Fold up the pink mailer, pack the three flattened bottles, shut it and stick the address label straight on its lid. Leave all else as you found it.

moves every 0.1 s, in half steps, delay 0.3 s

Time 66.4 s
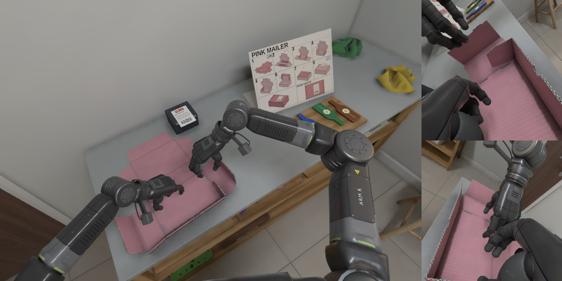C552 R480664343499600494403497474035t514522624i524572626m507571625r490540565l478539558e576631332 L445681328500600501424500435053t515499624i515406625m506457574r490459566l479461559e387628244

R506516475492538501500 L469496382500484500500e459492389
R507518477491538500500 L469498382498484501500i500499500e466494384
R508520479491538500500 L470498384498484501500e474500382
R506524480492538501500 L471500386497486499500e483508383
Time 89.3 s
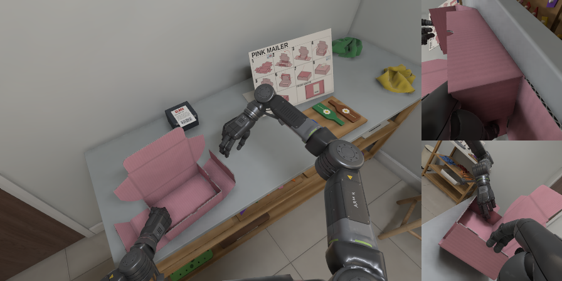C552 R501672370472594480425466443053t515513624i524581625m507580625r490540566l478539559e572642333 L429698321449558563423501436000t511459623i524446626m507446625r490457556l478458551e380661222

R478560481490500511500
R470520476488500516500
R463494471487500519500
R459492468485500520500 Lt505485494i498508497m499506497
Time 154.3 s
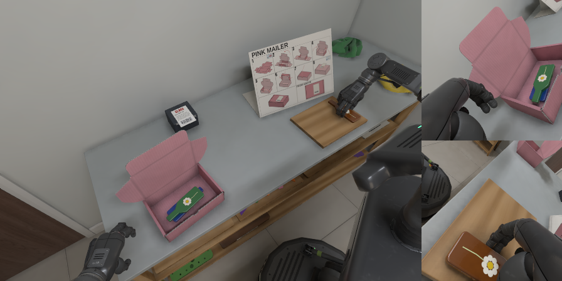C552 R635697434500600500414500449052t515512624i524579625m507579625r490540566l479539560e673640376 L428657285499597526502526403049t515485624i523421625m507421625r490460566l479461559e475634193

Rt501523496i499489498m499490497r500500497l500500497
Rt502531494i499485498m499486497
Rr500500497
Rt502530494i499485498m500486497r500500497l501500498
Rt502530493l501501498
Rr500500497l501501498
Rr500500497l500500498
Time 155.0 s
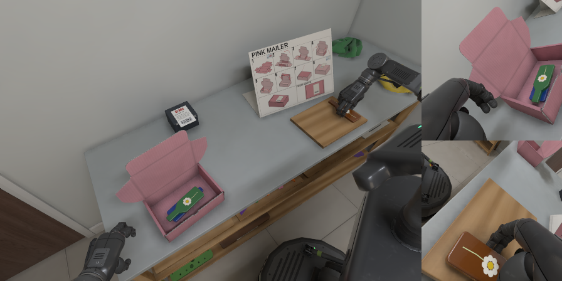C552 R635697434500600500414500450048t515514624i523578625m506577625r491540563l479539557e673640376 L428657285499597526502526403049t515485624i523421625m507421625r490460566l479461559e475634193

R501504497
Rr499501497l500500498
hold
R501500497
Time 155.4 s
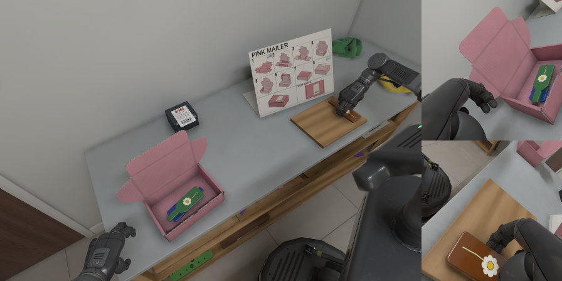C552 R635697434500600500414500450048t515514624i524577625m506577625r491540559l479540554e673640376 L428657285499597526502526403049t515485624i523421625m507421625r490460566l479461559e475634193

R501478497r500501499l500501499
R499448498
R497410497
R492390492r500502499l500501499
R470392481500506500500
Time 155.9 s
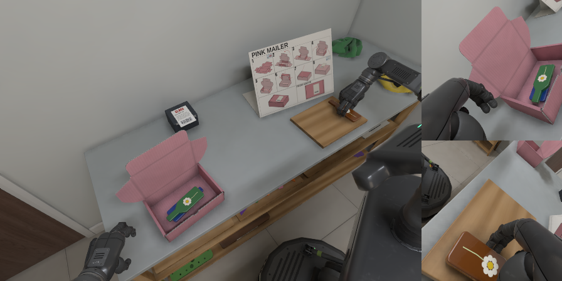C552 R636695434500600500414500450048t515514624i524578625m507578625r490541557l479541552e673639376 L428657286499597526502526403049t515485624i523421625m507421625r490460566l479461559e475634193

R446410467500512500500
R420442453500516500500e512504484
R406468446500518500500
R397486441498520501500
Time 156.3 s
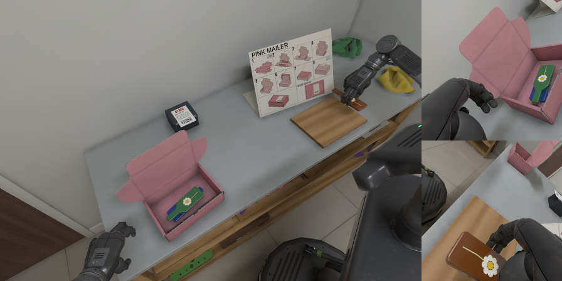C552 R632676432500600500412500452048t515515624i524578625m507578625r490543556l478542551e673637375 L428657286499597526502526403049t515485624i523421625m507421625r490460566l479461559e475634193

R397494441498522501500
R397496441501522502500
R399498440501522502500
R396498439501522502500e493498510
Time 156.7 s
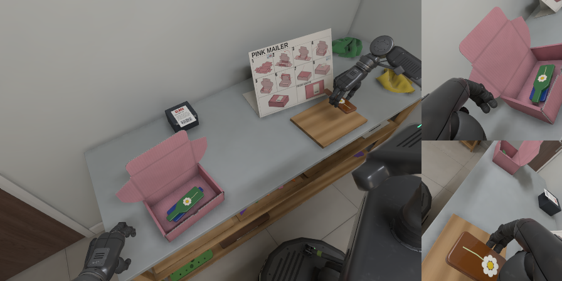C552 R614670421501600500407501463048t515515624i524578625m507578625r490543556l478542551e676638372 L428657286499597526502526403049t515485624i523421625m507421625r490460566l479461559e475634193

R397498441499522503500e487500519
R398496443501522502500e478498529
R397498441501522502500
R397498441501522502500
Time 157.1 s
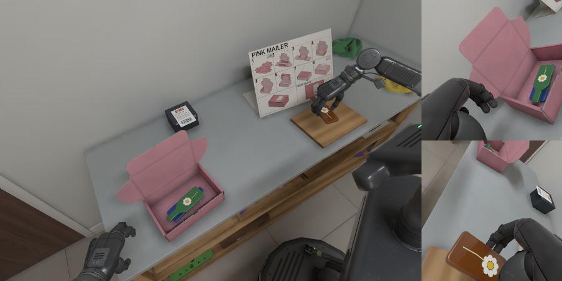C552 R594671410501600500403501477048t515515624i524578625m507578625r490543556l478542551e676637372 L428657285499597526502526403049t515485624i523421625m507421625r490460566l479461559e475634193

R397498441499522503500
R397496441499522503500
R397496441501522502500
R397498441500522500500
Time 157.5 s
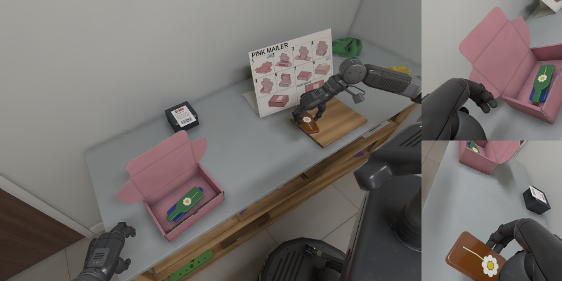C552 R571671397501600500400501494048t515515624i524578625m507578625r490543556l478542551e668635382 L428657285499597526502526403049t515485624i523421625m507421625r490460566l479461559e475633193

R397496441500522500500
R397496441501522502500
R400496442501522502500
R400496442499522503500
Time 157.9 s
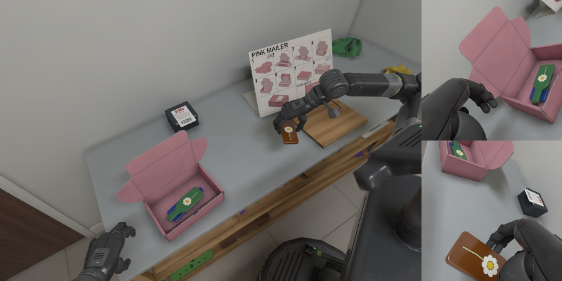C552 R550671386501600500400501508048t515515624i524578625m507578625r490543556l478542551e651636396 L428657286499597526502526403049t515485624i523421625m507421625r490460566l479461559e475633193

R399496440501522502500e344504539
R400496442500522500500e345498525
R399496440500522500500e339490508
R400498442500522500500
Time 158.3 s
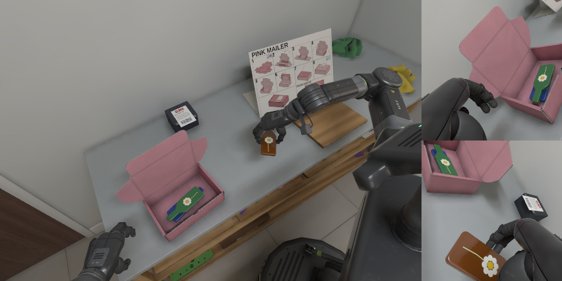C552 R533671376500600500402500521048t515515624i524578625m507578625r490543556l478542551e630638405 L428657286499597526502526403049t515485624i523421625m507421625r490460566l479461559e475633193

R401498439501522502500
R401502441501522502500
R401502441501522502500t503530493i499484497m499485495
R400504442501522502500e371492446
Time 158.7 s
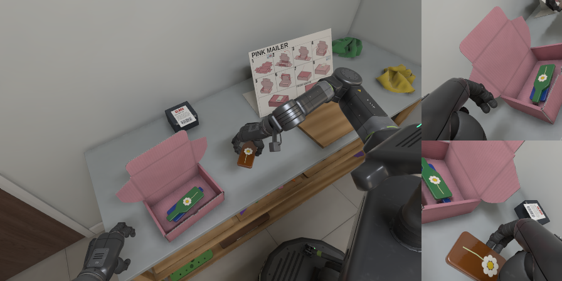C552 R512671365501600500406501535048t515515624i524578625m507578625r490543556l478542551e599637407 L428657285499597526502526403049t515485624i523421625m507421625r490460566l479461559e475633192

R402504443501520502500e384490440
R402506443500520500500e388492430
R402506443500522500500e395498422
R401506441501522502500e400498413
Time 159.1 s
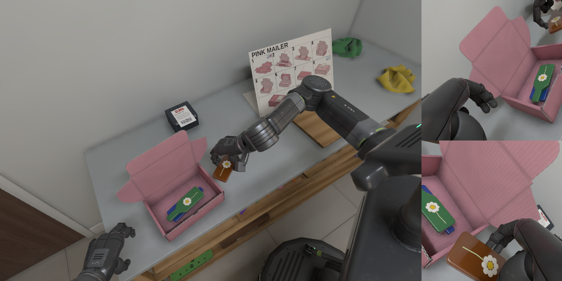C552 R490672352500600500413500550048t515514624i524577625m506577625r490543556l478542551e566636396 L428657285499597526502526403049t515485624i523421625m507421625r490460566l479461559e475633192

R402506443501522502500e411498408
R408508447501520502500e421498406
R415504452501518502500e432498407
R432504460501514502500e449498420
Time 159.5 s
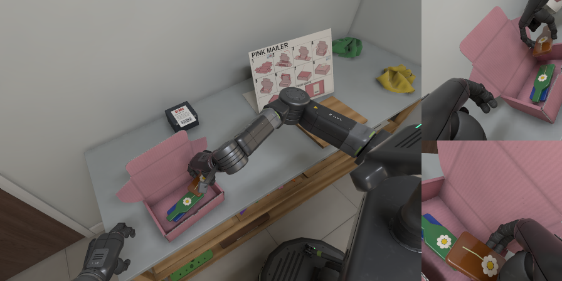C552 R472674341501600500421500561048t515514624i524577625m506577625r490543556l478542551e551635384 L428657285499597526502526403049t515485624i523421625m507421625r490460566l479461559e475633192

R450502472499510503500e463490437
R475498487499506503500e483488466
R492496497
hold
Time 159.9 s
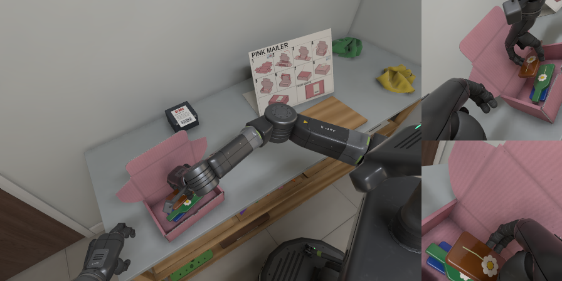C552 R456676332501600501428500570048t515514624i524577625m506577625r490543556l478542551e537635366 L428657285499597526503526403049t515485624i523421625m507421625r490460566l479461559e475633192

hold
hold
hold
hold
R505496502
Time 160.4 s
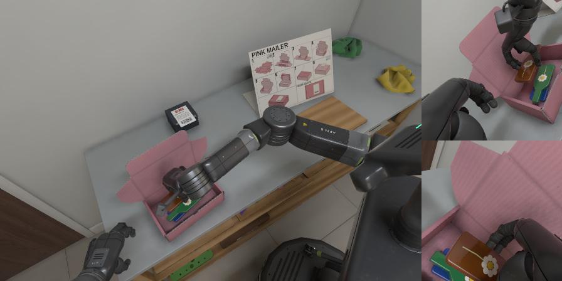C552 R454676331500600500429500571048t515514624i524577625m506577625r490543556l478542551e535633362 L428657285499597526502526403049t515485624i523421625m507421625r490460566l479461559e475633192

hold
hold
R504496500
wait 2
R503510501
R503526501
R503546501
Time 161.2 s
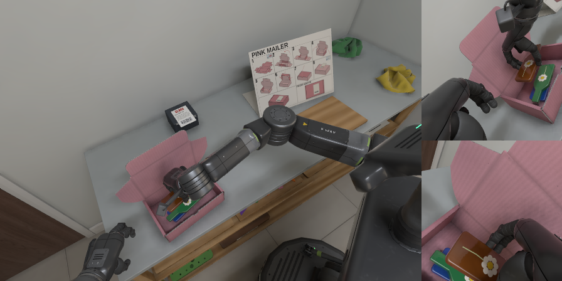C552 R454676331500600500429500571048t515514624i524577625m506577625r490543556l478542551e535633363 L428657285499597526502526403049t515485624i523421625m507421625r490460566l479461559e475633192

R503552501
R503556501
R503552501
R503542501
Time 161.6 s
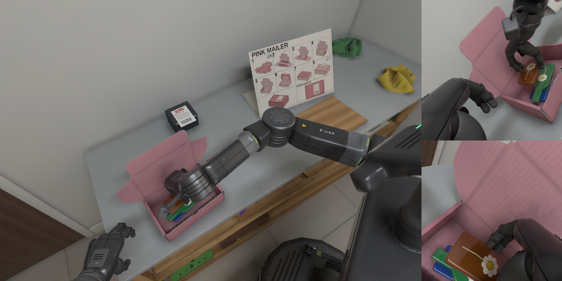C552 R454682331500600500429500571048t515514624i524577625m506577625r490543556l478542551e535638363 L428657285499597526503526403049t515485624i523421625m507421625r490460566l479461559e475633192

R504530500e498512495
R502518499
R502510499t501523496i498488498m500489497
R503504501t500508499i499496499m500496499
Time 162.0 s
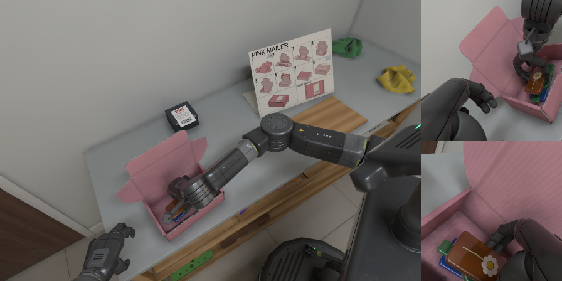C552 R454691331500600500429500571048t515514624i524577625m506577625r490543556l478542551e535642363 L428657285499597526502526403049t515485624i523421625m507421625r490460566l479461559e475633192

Rt500499500i500501500m500501500
Rt500499500i501501500m500501500
Rt500499500i501502500m500502500
Rt500498500i500502500m500502500
